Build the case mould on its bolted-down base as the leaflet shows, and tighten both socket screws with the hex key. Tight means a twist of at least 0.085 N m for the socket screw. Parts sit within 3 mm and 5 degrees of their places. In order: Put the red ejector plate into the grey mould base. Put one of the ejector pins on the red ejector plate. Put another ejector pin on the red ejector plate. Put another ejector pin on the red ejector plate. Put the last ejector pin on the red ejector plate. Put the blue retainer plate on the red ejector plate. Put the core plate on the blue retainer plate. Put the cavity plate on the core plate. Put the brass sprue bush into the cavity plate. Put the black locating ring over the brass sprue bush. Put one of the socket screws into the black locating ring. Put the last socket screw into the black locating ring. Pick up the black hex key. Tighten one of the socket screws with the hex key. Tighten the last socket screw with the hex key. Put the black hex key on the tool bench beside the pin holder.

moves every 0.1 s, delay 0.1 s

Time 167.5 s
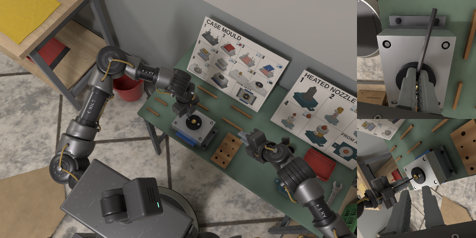C568 R554764338460571558540571442018e610723242 L506803375509599491574499567005e441716389

L502500501500537500497
L503500501500547500500
L503500500500549500500
L503500500500548500505e520487485
L503500499500548500500
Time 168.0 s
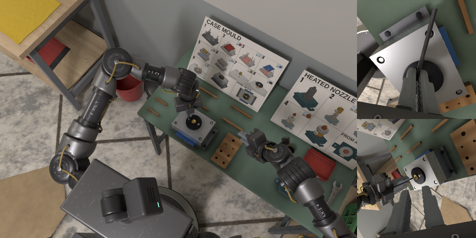C568 R554764338460571558540571442018e610723242 L507803375502599487599500512004e446713386

L503500498500548500500
L503500498500547500500
L502500498500541499500
L501500498500533499500
L501500498499530500500
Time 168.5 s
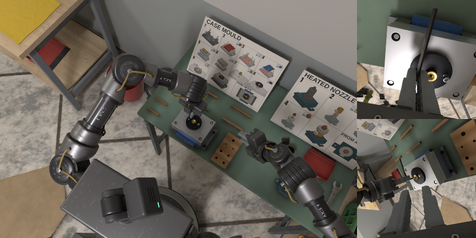C568 R554764338460571558540571442018e610723242 L508803375491599490576500435004e456707377

L501500497499529500500e511490486
L501500497500529500500
L500500497500529500500e507495491
L500500497500529500500e506500495
L500500498499527501500
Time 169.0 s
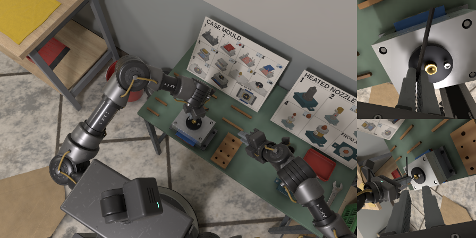C568 R554764338460571558540571442018e610723242 L509803374488599496534500406005e461703371

L500500498499518501500
L499500499500508500500
hold
L500500500500502500500
hold
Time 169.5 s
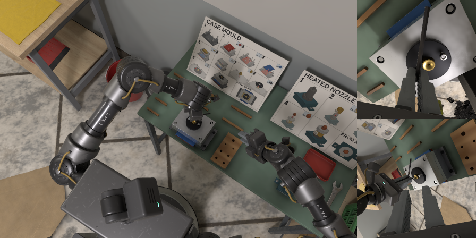C568 R554764338460571558540571442018e610723242 L509803373487599499509500400005e462702370

hold
hold
L500500500500493500500
L500500501500486500500
L500498501500489500500
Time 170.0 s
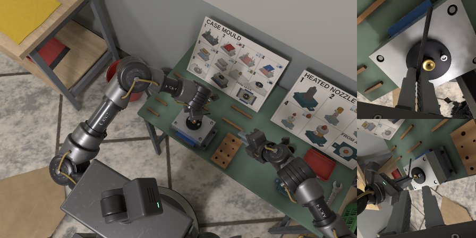C568 R554764338460571558540571442018e610723242 L509803373487599498515500401005e462703370

L500494501500495500500
L501489500500497500500
L502486498501495499500
L505490496501488498500
L508495494502481497500
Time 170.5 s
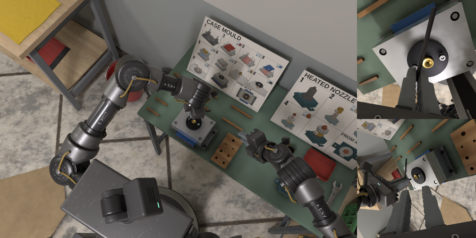C568 R554764338460571558540571442018e610723242 L510799373488599497527500404004e460702370

L510499492502475497500
L511499491503472496500
L511498491503472496500
L511498491503473496500
L509499493502477496500
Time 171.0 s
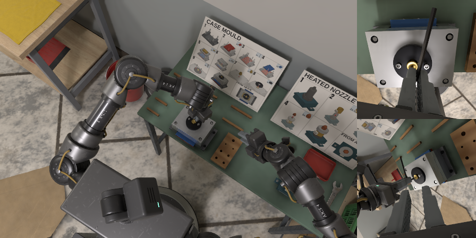C568 R554764338460571558540571442018e610723242 L515798369496600498567501426004e459704373

L507500495502483497500
L504504497501490498500
L502507498500495499500
L501506500500498500500
hold
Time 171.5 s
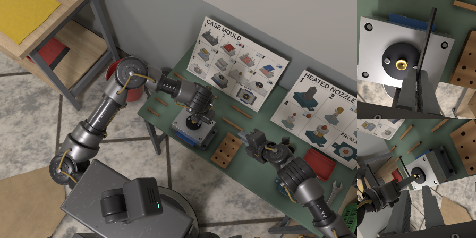C568 R554764338460571558540571442018e610723242 L518799367500600499582499443004e460707374

hold
L499500499
hold
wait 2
L500501501
L500503501
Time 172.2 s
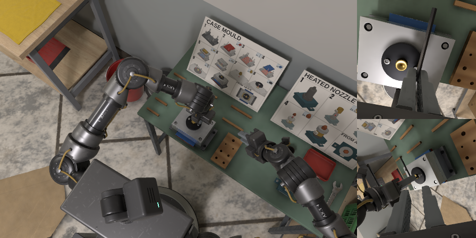C568 R554764338460571558540571442018e610723242 L518800367500600499582500443004e460707374

L500504500
L500504500
L500503500
L500503500
hold
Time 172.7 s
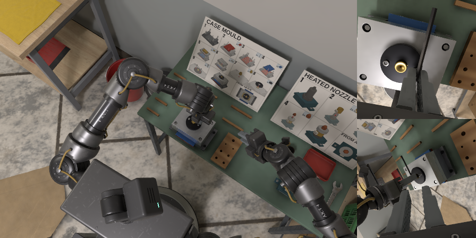C568 R554764338460571558540571442018e610723242 L518801367500600499582500443004e460708374

hold
hold
L500501500500500500540
L500501500500500500540
L500501500500500500540
L500500500500500500540
